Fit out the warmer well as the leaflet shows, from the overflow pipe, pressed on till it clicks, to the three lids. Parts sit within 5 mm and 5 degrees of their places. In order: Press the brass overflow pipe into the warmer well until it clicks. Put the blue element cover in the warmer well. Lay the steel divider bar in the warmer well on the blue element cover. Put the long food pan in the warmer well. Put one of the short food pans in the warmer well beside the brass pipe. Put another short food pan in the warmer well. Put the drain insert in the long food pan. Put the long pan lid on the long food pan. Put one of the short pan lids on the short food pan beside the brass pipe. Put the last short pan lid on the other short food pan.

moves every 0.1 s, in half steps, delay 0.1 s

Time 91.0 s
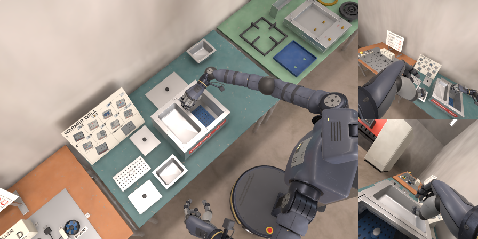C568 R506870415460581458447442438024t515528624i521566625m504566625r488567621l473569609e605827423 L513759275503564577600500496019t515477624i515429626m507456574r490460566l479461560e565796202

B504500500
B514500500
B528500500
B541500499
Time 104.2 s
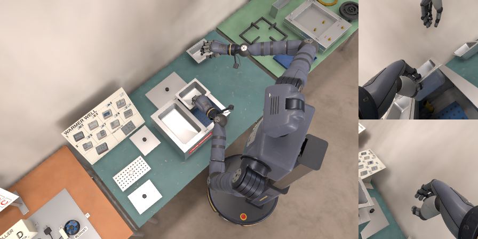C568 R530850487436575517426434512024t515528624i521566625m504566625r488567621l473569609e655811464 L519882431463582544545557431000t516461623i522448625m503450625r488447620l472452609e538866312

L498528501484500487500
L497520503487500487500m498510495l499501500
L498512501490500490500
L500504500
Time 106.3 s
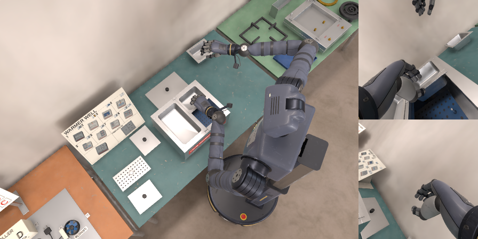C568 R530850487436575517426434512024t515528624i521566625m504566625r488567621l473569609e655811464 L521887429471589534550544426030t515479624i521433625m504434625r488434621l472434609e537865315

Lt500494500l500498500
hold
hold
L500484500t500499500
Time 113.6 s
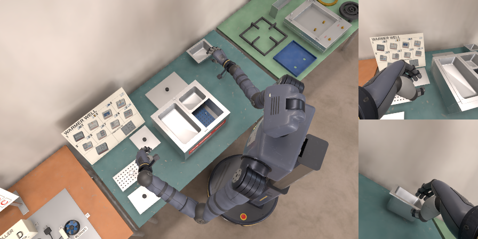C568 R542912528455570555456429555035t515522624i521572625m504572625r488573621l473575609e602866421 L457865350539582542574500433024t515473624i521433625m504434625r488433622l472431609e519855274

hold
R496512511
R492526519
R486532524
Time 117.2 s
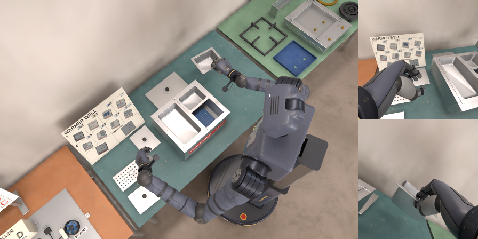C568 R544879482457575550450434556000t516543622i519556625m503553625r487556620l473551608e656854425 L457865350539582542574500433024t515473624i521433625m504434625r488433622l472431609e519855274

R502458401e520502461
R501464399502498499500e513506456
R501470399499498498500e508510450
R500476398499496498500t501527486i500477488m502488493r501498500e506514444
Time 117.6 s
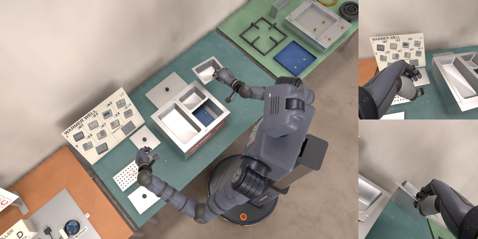C568 R545872459458577549448436556000t516543622i519556625m503553625r487555620l473551608e659855416 L457865350539582542574500433024t515473624i521433625m504434625r488433622l472431609e519855274

R498480396500496497500e501514438
R498486396500496497500e499512432
R497490394499496498500e498510427
R496498393499496498500t500527486r500497499e498506424
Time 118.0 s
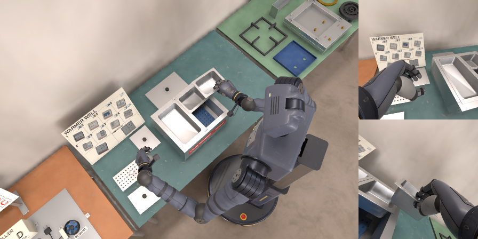C568 R545869440458578547445437555000t516542622i521555625m502553625r488555621l473551608e660857405 L457865350539582542574500433024t515473624i521433625m504434625r488433622l472431609e519855274

R495502391499496498500e497502426
R494510394497496497500e494502445
R492514398497496497500e489506480
R494514420e486508508
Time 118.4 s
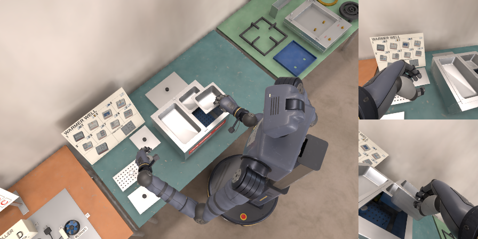C568 R544871414459579545442439555000t516542622i521555625m502553625r488555621l473551608e658859390 L457865350539582542574500433024t515473624i521433625m504434625r488433622l472431609e519855274

R496512447499498498500e488506507
R497508471t499526487m503487493e494504499
R500504487e499502496
R501500494
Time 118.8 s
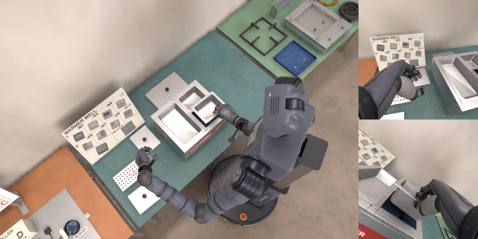C568 R544873406460580544441440555000t516542622i521555625m508553625r488555621l473551608e656860390 L457865350539582542574500433024t515473624i521433625m504434625r488433622l472431609e519855274

Rm497488493
hold
hold
R504512505505496506500
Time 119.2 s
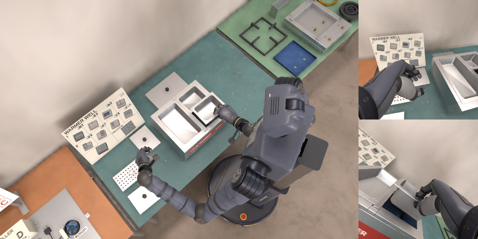C568 R544873406460580544441440555000t516542622i521555625m507554625r488555621l473551609e656860390 L457865350539582542574500433024t515473624i521433625m504434625r488433622l472431609e519855274

R505526506510492510500l501499500
R505542503508494507500
R503548503503496503500
R500546503493498495500
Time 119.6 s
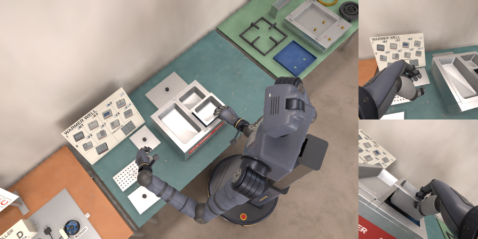C568 R544881407454576546442435549000t516542622i521555625m507554625r488555621l473551609e659858396 L458865350539582542574500433024t515473624i521433625m504434625r488433622l472431609e519855274

R497536503484500487500t498526487m498487492r500497499l501498499
R498526501483500485500
R498518501486500489500
R500510500492500493500
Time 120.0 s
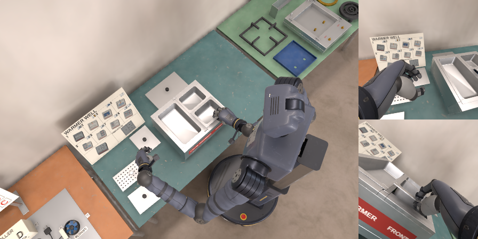C568 R544888407462585537436447556000t516542623i521555625m509553625r487554621l474551608e658859395 L457865350539582542574500433024t515473624i521433625m504434625r488433622l472431609e519855274

R500502500497500497500
hold
Rt498526487i498478489m496486491r501497499l502499499
hold
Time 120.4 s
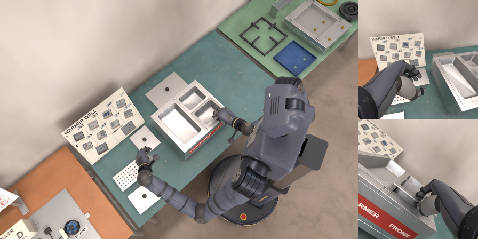C568 R544888407463586535435449556000t516542622i521555625m508553625r488554621l474551608e657859395 L457865350539582542574500433024t515473624i521433625m504434625r488433622l472431609e519855274

hold
R501502502497500497500t499525488m500487493l501500500
R500506503496500495500t499519492i499482492m500491495
R500502503t499507498i500494498m500497499r500499500
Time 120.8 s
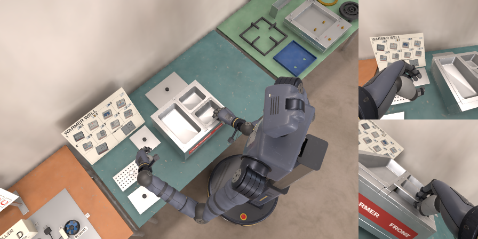C568 R544889407464587534434451557000t516542623i520555625m506553625r488554621l475551608e657860395 L457865350539582542574500433024t515473624i521433625m504434625r488433622l472431609e519855274

R500496500499500498500t500499500i501501500m499501500r500501500l500501500
R502494499t500498500i501502500m500502500r500502500l499502500
R502494499t500501499i500499499m500499499r500500499l499500500
R502494499t500500499i500500499m500500499r500501500l500501500
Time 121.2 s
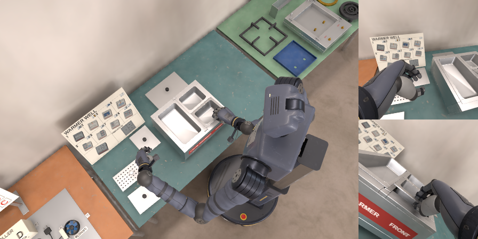C568 R544888407465588534434452557003t516538623i521558625m505555625r488556621l474552608e657860395 L457865350539582542574500433024t515473624i521433625m504434625r488433622l472431609e519855274

R502492499t500495500i500505500m500507500r500507500l500507500
R503492495t499489501i500511500m500511500r500511500l499511501
R507494492t499487501i500510500m499511500l498513501
R510496490t499490501i500504500m499505500l499509501
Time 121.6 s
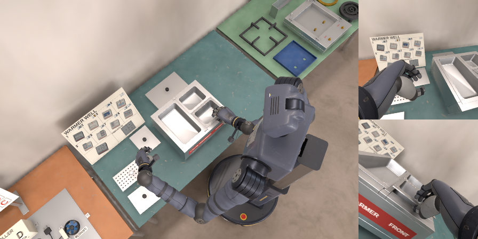C568 R544887407465587534434452557023t515528624i521567625m505565625r488565621l473562609e657859394 L457865350539582542574500433024t515473624i521433625m504434625r488433622l472431609e519855274

R510498490t500496500l499506500
Rt500501500
R503500497t500503500
Rl500501500
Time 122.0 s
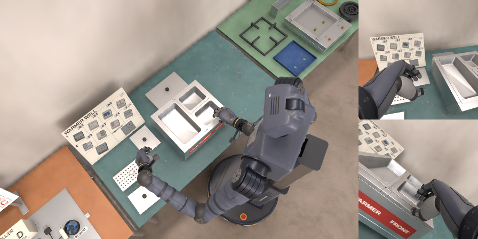C568 R546887405465587534434452557026t515525624i521567625m504567625r488567621l472568609e658859393 L457865350539582542574500433024t515473624i521433625m504434625r488433622l472431609e519855274

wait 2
Lt500504501i500494501m500498500r500501499
Lt500516503i501482503m500488502r501511493l501505499
Lt500529501i502469501m501474502r502523476l505522488
Lt500532498i503470498m502467500r502525457l508531468
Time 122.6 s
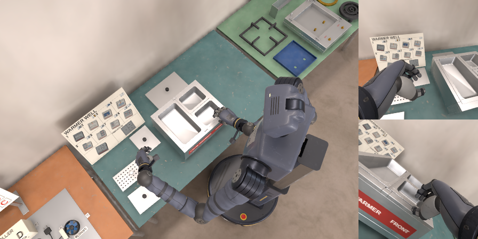C568 R546887405465587534434452557025t515527624i521567625m504567625r488567621l472569609e659859393 L457865350539582542574500433045t515483627i521420628m504426627r488441617l473435608e519855274

Lt500523496i502480496m502473498r502512458l506522459
Lr501503476l502507469
Lr500499489l499498485
Lr500500495l500499495
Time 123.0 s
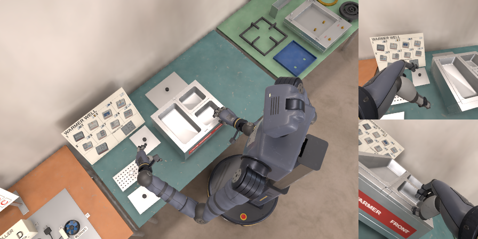C568 R546887405465587534434452557025t515527624i521567625m504567625r488567621l472569609e659859393 L457865350539582542574500433096t515511623i524395625m506394626r490460571l479462565e519855274

hold
Lr500500498l500500498
Ll500500498
Ll500500498
Lt500498501i500502501m500501500
R500488500 L493508498500496500500t500486502i500510501m500509500l500500499
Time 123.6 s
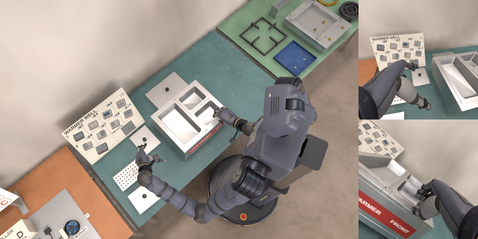C568 R546887405465587534434452557025t515527624i521567625m504567625r488567621l472569609e659859393 L457865350539582542574500433096t515512623i524395625m506394626r490460566l479461561e519855274

R500470500 L482522494500490500500t500484502i500512501m500512500
R488462517493498501500e489508514 L469540487498484501500i500511500m500511500
R471462541484496503500e473516543 L451558481497478503500t500492499i500510499m500511499
R456464566477492503500e461520570 L441572478494472502500t500492499i500510499m500512499
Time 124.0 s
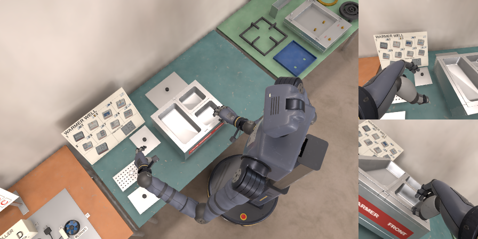C568 R544881407464588530434453559025t515527624i521567625m504566625r488567621l472569609e656860397 L452871348534583545579500439073t515496625i524409626m506406626r490460566l479461560e521857275

R449468580473490504500e453516592 L437578479494468502500t500490500i500511500m500512500
R451464586468488505500e453506610 L436578477494468502500t500495500i500506500m500511500
R459458582467488504500e459492618 L436578477494468505500t500497500i500505500m500505500
R470448578468488505500e469476618 L437576476494468505500t500498500i500503500m500504500
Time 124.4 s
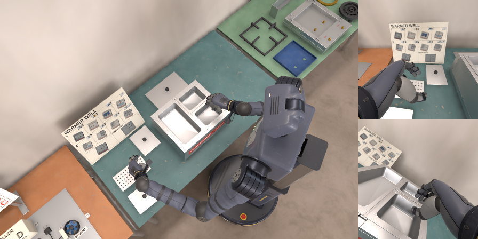C568 R534873423460591508430464562025t515527624i521567625m504566625r488567621l472569609e646862419 L438888343523585548591498458051t515487625i524421625m506421625r490460566l479461560e521858278

R481438572467488506500e482460615 L437578476495468504500t500497500
R493428565468490505500 L437578476494470502500
R502422557471490503500 L440574479493470503500t501487498i500507499m500506499r500500498l500499498
R507432541477492503500 L451560483494476505500t500496500i500502500m500502500r500500499l500500499
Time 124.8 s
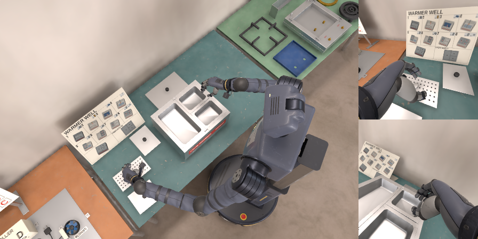C568 R530859437457589484426476563025t515527624i521567625m504566625r488567621l472569609e644852441 L425905338512587548598499479045t515484625i524424625m506424625r490460566l479461560e518858286

R508452522484494503500 L467542488497482503500t500501500i500499500m500498500r500500501l501500500
R506474508 L481522492498490501500r500500501l500500501
R503488503497498500500 L492510496498494501500
R501494502498500501500 L496504498
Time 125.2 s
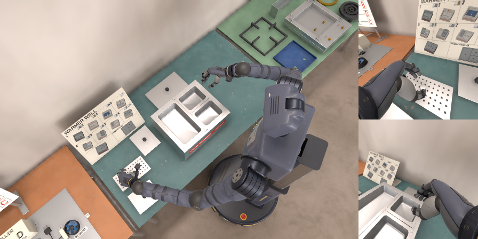C568 R531851442457587474424481562025t515527624i521567625m504566625r488567621l472569609e644847447 L418912336506588548599499490042t515481624i524425625m506424625r490460566l479461559e516856289

hold
hold
hold
L501502502
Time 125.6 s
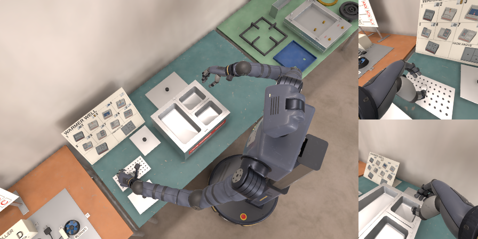C568 R531850442457586474424481563025t515527624i521567625m504566625r488567621l472569609e645847447 L418913336504588547600500491044t515482624i524424625m506423625r490460566l478461560e515856289

L501518504
L501536507
L500550510498502501500
L499554511t500495500i500504500m500503500
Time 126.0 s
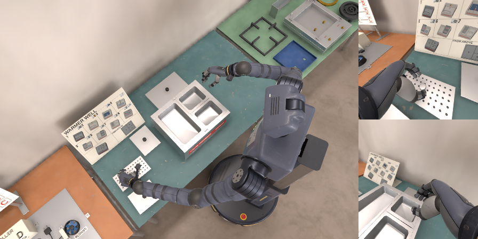C568 R531850442457586474424481563025t515527624i521567625m504566625r488567621l472569609e645847447 L418920337505588547600500490044t515482624i524424625m506423625r490460566l478461560e514855292

L500548510t500487500i500511500m500511500
L499534506i500511500m500511500
L500518500t500489500i500512500m500511500
Lt500499500i500501500m501500500
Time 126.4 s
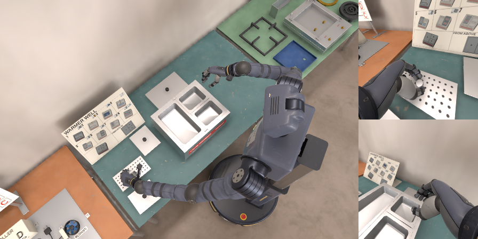C568 R531850442457586474424481563025t515527624i521567625m504566625r488567621l472569609e645847447 L418927339505588547599500490022t515471624i524435625m506434625r490460566l478461560e511853296

Lt501492498i499502499m500502499r500500498l501500499
Lt502482493i499506497m500507496r500500497l501500497
Lt503476490i498511496m499511495
Lt502478491r500500497l501500497
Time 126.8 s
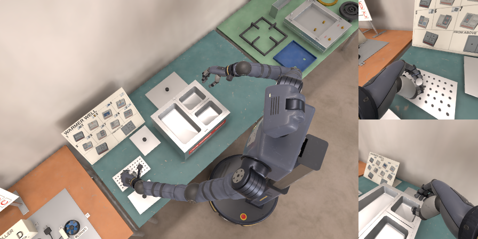C568 R531850442457586474424481563025t515527624i521567625m504566625r488567621l472569609e645847447 L418928338504588546600500490016t516467623i523437625m506435624r490460563l479461557e511853297

Lt502477491i498513496m499513495r500500497
Ll500500498
L500498500r500500497l500500498
Ll500500498
Lr500499497l500499498
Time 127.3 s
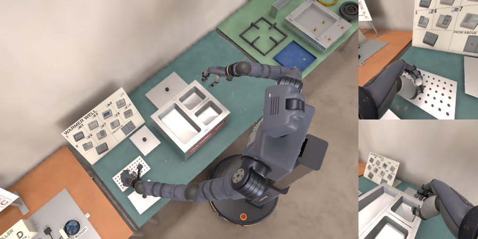C568 R531850442457586474424481563025t515527624i521567625m504566625r488567621l472569609e645847447 L418928338504588546600500490015t515467623i523438625m505436624r491460559l479461554e511853297

L498496501
hold
L500498500r499499499l500499499
hold
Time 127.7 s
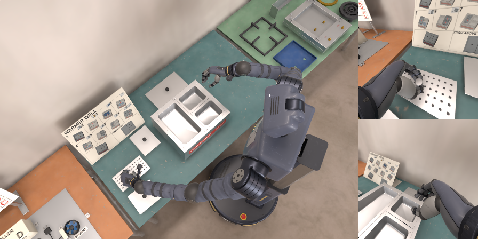C568 R531850442457586474424481563025t515527624i521567625m504566625r488567621l472569609e645847447 L418927339504588546600500490015t515467623i523438625m505436624r490459557l479459552e510853297

hold
L500478500r500499499l500499499
L503454503500502500500
L514432511500512500500
L529416523500522500500
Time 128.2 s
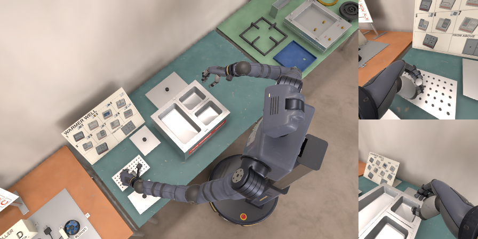C568 R531850442457586474424481563025t515527624i521567625m504566625r488567621l472569609e645847447 L418921339505588546599500489015t515467623i523438625m505436624r490458556l478458551e514856293

L540408534500530500500
L547410539502534499500
L551416544502538499500
L552422548502540499500
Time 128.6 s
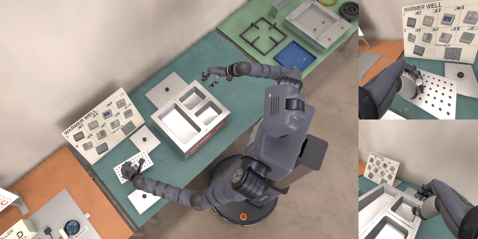C568 R531850442457586474424481562025t515527624i521567625m504566625r488567621l472569609e645847447 L427903346515588544595500468015t515467623i523438625m505436624r490458556l478458551e517857287

L555430548502540499500
L556436550502538499500
L557444552502538499500
L558448553500540500500
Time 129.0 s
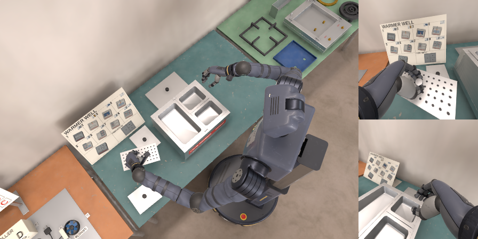C568 R531850442457586474424481563025t515527624i521567625m504566625r488567621l472569609e645847447 L438890355525588539584500446015t515467623i523438625m505436624r490458556l478458551e516856286

L560456555500540500500
L560462555502538499500
L561466556502538499500
L564472557502538499500
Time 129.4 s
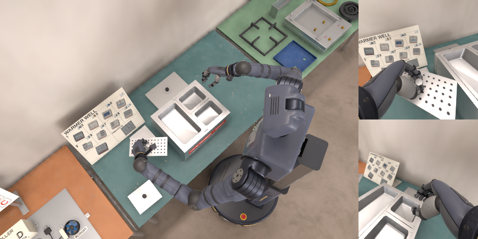C568 R531850442457586474424481563025t515527624i521567625m504566625r488567621l472569609e645847447 L451881366535589531565500424015t515467623i523438625m505436624r490458556l478458551e513854289

L565478558500538500500
L565484558500538500500
L566488560502538499500t501477491r500499500
L569494560502538499500
